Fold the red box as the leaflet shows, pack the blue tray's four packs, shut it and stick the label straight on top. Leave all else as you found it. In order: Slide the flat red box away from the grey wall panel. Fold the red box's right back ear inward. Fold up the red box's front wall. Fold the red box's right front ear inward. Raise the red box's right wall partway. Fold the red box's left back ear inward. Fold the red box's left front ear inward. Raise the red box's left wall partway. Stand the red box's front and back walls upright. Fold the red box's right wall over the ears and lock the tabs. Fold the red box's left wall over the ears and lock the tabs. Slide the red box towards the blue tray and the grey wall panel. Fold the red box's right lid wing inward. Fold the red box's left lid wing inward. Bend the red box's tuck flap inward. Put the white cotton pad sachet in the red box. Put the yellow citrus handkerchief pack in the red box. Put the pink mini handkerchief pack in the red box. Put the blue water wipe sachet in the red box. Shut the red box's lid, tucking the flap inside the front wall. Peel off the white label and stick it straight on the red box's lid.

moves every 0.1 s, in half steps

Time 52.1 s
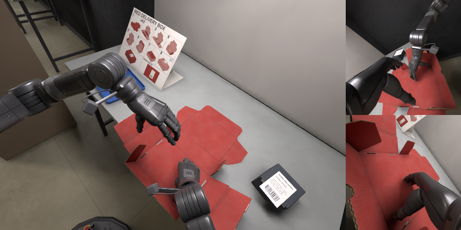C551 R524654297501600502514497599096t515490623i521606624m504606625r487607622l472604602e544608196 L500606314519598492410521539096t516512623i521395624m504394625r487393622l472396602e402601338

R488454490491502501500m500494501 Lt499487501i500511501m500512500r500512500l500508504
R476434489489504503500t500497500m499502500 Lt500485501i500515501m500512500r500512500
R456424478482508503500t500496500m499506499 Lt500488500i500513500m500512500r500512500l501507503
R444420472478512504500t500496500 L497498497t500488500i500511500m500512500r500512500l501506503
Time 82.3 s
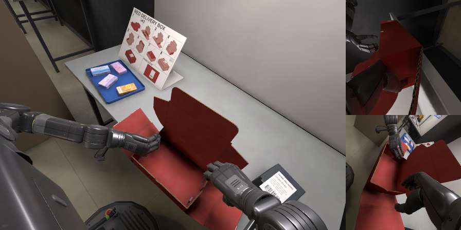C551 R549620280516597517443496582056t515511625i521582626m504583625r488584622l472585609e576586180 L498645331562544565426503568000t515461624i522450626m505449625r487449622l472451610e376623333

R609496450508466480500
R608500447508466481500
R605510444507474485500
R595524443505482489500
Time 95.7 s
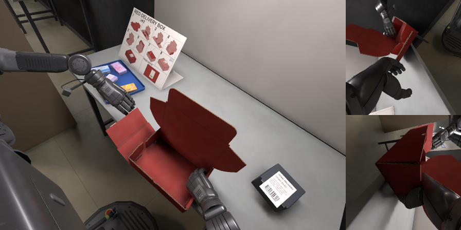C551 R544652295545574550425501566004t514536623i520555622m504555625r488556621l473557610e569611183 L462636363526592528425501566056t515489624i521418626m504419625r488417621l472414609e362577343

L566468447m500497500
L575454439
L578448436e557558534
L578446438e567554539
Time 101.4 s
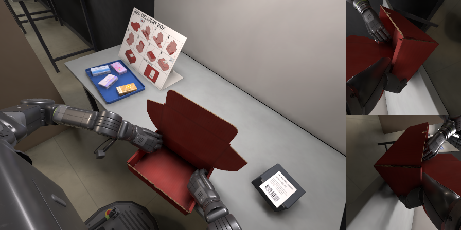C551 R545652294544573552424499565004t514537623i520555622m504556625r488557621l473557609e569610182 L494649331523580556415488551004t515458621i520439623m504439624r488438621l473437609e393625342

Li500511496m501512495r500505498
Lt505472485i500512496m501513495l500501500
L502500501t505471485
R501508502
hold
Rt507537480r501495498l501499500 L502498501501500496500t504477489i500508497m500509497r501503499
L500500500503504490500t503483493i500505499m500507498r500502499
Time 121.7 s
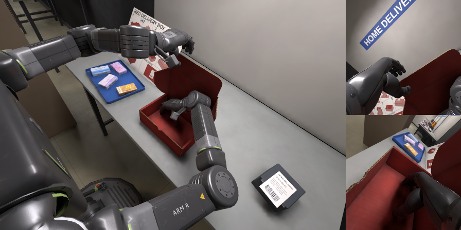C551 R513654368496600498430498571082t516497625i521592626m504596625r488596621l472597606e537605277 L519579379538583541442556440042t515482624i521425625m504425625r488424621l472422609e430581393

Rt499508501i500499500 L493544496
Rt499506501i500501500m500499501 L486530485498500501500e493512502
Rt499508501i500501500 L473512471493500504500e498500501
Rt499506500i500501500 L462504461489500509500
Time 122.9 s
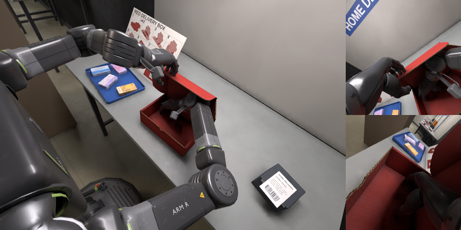C551 R513654368497600498430499571080t513500625i521595626m504595624r488596621l472597606e537604277 L505592365521595522434531431044t515482624i521424626m504423626r487425621l472422609e430581394

Rt503503500i500498500m500500501 L506482508501500498500i500504499r501500500e494464505
L509464511504500495500m500505499e492448506
Rt502502501i500499500 L504456507506500494500e493438502
Ri500501500m500501501 L497452497506500495500e491438503
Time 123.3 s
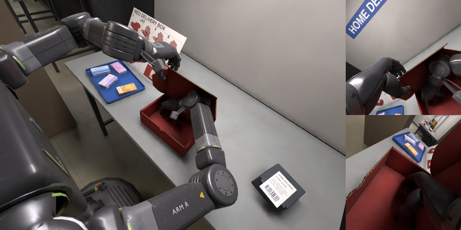C551 R513654368496600498430499571080t513499625i521593626m504594624r488596621l472597606e537604277 L507585367524594525435534432040t515482624i521426625m504427625r488424621l472422609e429572395

Rt502501500 L488452486506500495500e492436500
Rt502500500i500502500 L483454480504500495500e493438496
Rt502501500 L486470485i500498501m500499500e495460496
Rt502500500 Lm500497501e497478497
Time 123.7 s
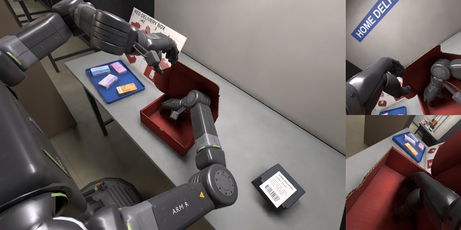C551 R513654368496600498430499571081t513499625i521596626m504595624r488596621l472597606e537604277 L504578364526593527436537433040t515482624i521426625m504427625r488424621l472422609e427561394

L498496499
Ri500500499
hold
Rt502500500m500502501
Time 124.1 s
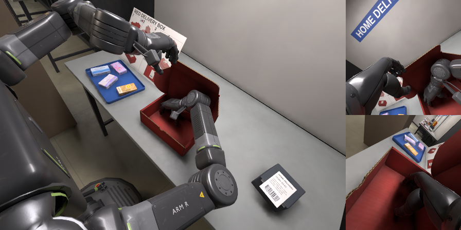C551 R513654368496600498430499571081t513499624i521595625m504594624r488596621l472597606e536604277 L504578364526593527436537433042t515482624i521425626m504425626r488424621l472422609e427560394

hold
L499498502
hold
Rt502499500
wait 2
R497502491 L483508507499502502500t500505500i500495500m500495500r500495500l500495500e478496510
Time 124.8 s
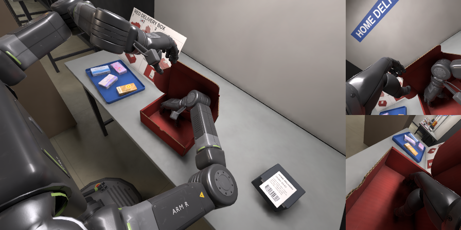C551 R513654368496600498430499571081t513499624i521596625m504594624r488596621l472597606e536604277 L504578364526593527436537433042t515482624i521425626m504425626r488424621l472422609e427560394

R494488486 L463518518496504505500t500510500i500489500m500489500r500489500l500490500e452492521
R491468481499504498500e517482484 L436532533493508508500t500515500i500485500m500485500r500485500l500487499e417506533
R492446479501506496500t500499500i500501500e523470473 L414540541491510510500t500512500i500488500m500488500r500488500l500490498e392526538
R495432469506512494500t500499500 L402548545488512511500l500495499e372538536
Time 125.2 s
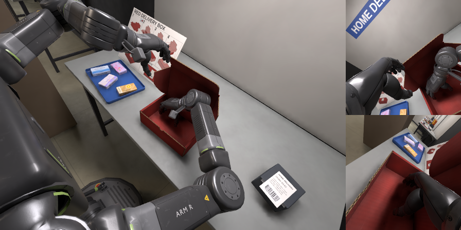C551 R512649365497600498431500573083t515498624i521596625m504596625r488596621l472597606e539601274 L494584370523595522431532435070t515495625i522411626m504410626r488410622l472409608e413562400

R497424461511518491500 L404552548488512513500t500503500e364542527
R502420453514522490500 L412558548487512515500l500499500e370550515
R508420448513524491500 L422568551487508517500e382556504
R517436445508528494500 L436578554484504518500
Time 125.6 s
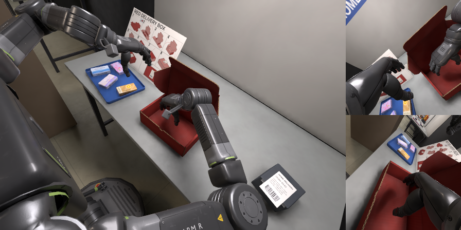C551 R512634357504600505442498581084t515497624i521596625m504596625r488596621l472597606e546595262 L476595380515598513424520438075t515498625i522408626m504408626r488408622l472407608e388571404

R524452442503530497500 L445586556484502518500
R529470440499532502500 L449588558486506519500
R533478441497532503500 L449586558487512517500
R535482440496532505500 L446572555492522512500
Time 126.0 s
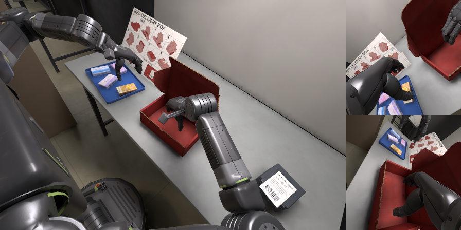C551 R517627346506600506460497592084t515497624i521596625m504596625r488596621l472597606e549591249 L466613391503600502420504440075t515498625i522408626m504408626r488408622l472407608e370578401

R533482439496532505500 L443558550496532507500
R533482439496532505500 L445542544499540502500
R533482439496532505500 L448536539500542500500
R535484440496532505500 L450534539500542500500
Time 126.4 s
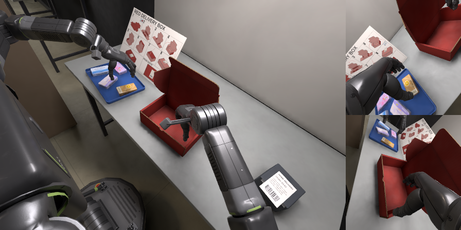C551 R524624335503600502481498598084t515497624i521596625m504596625r488596621l472597606e549589236 L455623400500600500408500461075t515498625i522408626m504408626r488408622l472407608e354579395

R539484441496530505500 L452534540500542500500
R549484442497530503500 L452534540502542501500
R561484443497530503500e491476434 L450534539502542499500
R574486449499528502500e488476442 L450534539500542500500
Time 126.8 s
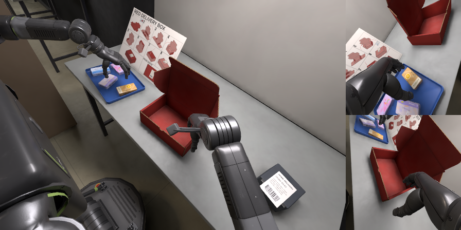C551 R533621323501600500502500600084t515497624i521596625m504596625r488596621l472597606e548585223 L446630408500600500401500488075t515498625i522408626m504408626r488408622l472407608e346578390

R582486458499524502500 L452532540500542500500
R586488464500522500500 L452534540500542500500
R588488466500520500500 L452534542502544501500
R583490467500520500500 L452534540502542501500
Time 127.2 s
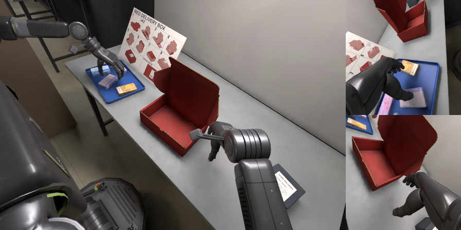C551 R549619315500600500518500598084t515497624i521596625m504596625r488596621l472597606e545582214 L436637416500600500401500516075t515498625i522408626m504408626r488408622l472407608e344578389

R576490469500518500500 L455532537500540500500
R560492474498514499500 L462526530500534500500
R543494482498510499500 L472518523500526500500
R521496492 L486510512
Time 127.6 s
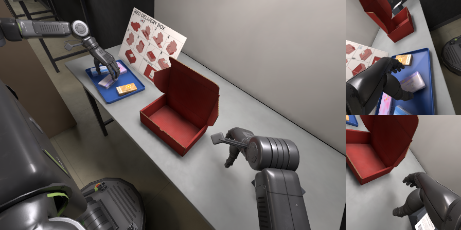C551 R561617310500600500527500596084t515497624i521596625m504596625r488596621l472597606e544581211 L429642423500600500408501538075t515498625i522408626m504408626r488408622l472407608e347580391

R509498497
hold
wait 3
R499498498
R497498497
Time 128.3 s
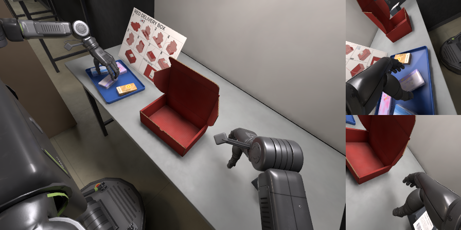C551 R562617310500600500528500596084t515497624i521596625m504596625r488596621l472597606e544581210 L428643423500600500408500540075t515498625i522408626m504408626r488408622l472407608e347581391

hold
hold
hold
L498510501l500499500
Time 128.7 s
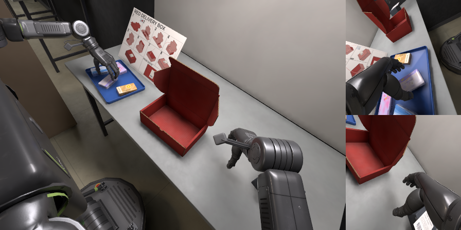C551 R562617310500600500528500596084t515497624i521596625m504596625r488596621l472597606e544581210 L428643424500600500408500540075t515498625i522408626m504408626r488408622l472406608e347581391

L495522503
L495534503500498500500
L498538501
L498536499
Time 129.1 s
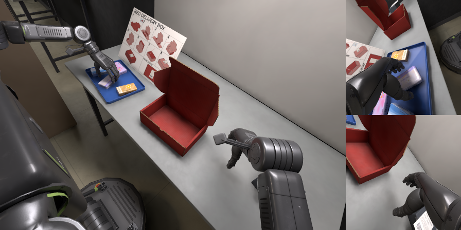C551 R562617310500600500528500596084t515497624i521596625m504596625r488596621l472597606e544581210 L427649424500600500408500539075t515498625i522408626m504408626r488408622l473407608e348582391

L501530498e507502504
L501516498
hold
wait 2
Lt500496500i499504500m500505500r500506500l500505501
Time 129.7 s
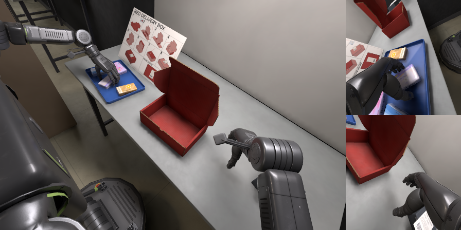C551 R562617310500600500528500596084t515497624i521596625m504596625r488596621l472597606e544581210 L427653424500600500408500539075t515498625i522408626m504408626r488408622l473407608e348582392

Lt500490500i499509500m500511500r500511500
Lt500489500i500510500l500505501
Lt500497500i500503500m500505500r500505500l499501499
Lt500497500i500503500m500502500r500502500l499499499
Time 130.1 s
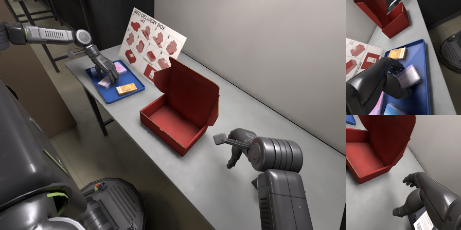C551 R562617310500600500528500596084t515497624i521596625m504596625r488596621l472597606e544581210 L427653424500600500408500539056t515489625i521418626m504418626r488418622l474417611e348582392

Lt500499500i500501500r500504500l499501498
Lt500497499i500502499m500502499r500505500l499504498
Lt500498500i500501500r499500500l499497498
Lt500496500i500503500m500502500r500503500l499500499
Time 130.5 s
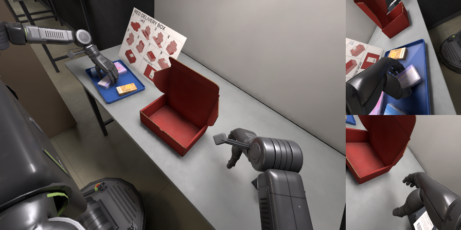C551 R562617310500600500528500596084t515497624i521596625m504596625r488596621l472597606e544581210 L427653424500600500408500539052t515487624i521419625m504420625r488422622l473419609e348582392

Li500503500m500502500r500504500l500504500
Lt500496500r500505500l500507500
Li500502500m500503500r500504500l500506500
Lt500498500r500503500
